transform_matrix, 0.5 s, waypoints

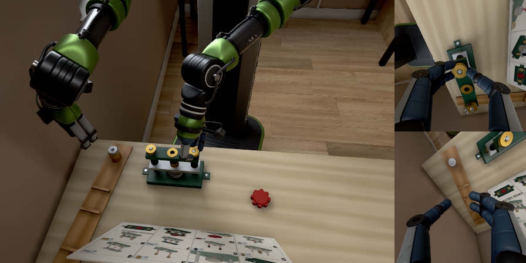R 581 -221 986, 0 0 -100, 26 97 0, 33, tips 0 -25 145, 12 24 147, -12 25 147. L 483 40 896, -1 2 -100, 99 -15 -1, 18, tips 0 19 145, 12 -17 146, -12 -16 146. Base. Camera 869 190 1542, -56 -20 -80, -31 95 -2
right matrix: -0.966 0.259 -0.002 0.581 0.259 0.966 0.001 -0.221 0.002 0.000 -1.000 0.986; gripper: 0.033; thumb: 0.000 -0.025 0.145; index: 0.012 0.024 0.147; middle: -0.012 0.025 0.147
left matrix: 0.152 0.988 -0.012 0.483 0.988 -0.152 0.018 0.040 0.016 -0.014 -1.000 0.896; gripper: 0.018; thumb: 0.000 0.019 0.145; index: 0.012 -0.017 0.146; middle: -0.012 -0.016 0.146
base: 0.000 0.000 0.000

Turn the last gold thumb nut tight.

right matrix: -0.968 0.252 0.002 0.581 0.252 0.968 0.003 -0.221 -0.002 0.004 -1.000 0.986; thumb: 0.000 -0.025 0.146; index: 0.012 0.025 0.147; middle: -0.012 0.025 0.146
left matrix: 0.277 0.961 -0.002 0.482 0.961 -0.277 -0.002 0.040 -0.002 -0.001 -1.000 0.896; gripper: 0.004; thumb: 0.000 0.006 0.140; index: 0.012 -0.008 0.144; middle: -0.012 -0.009 0.144
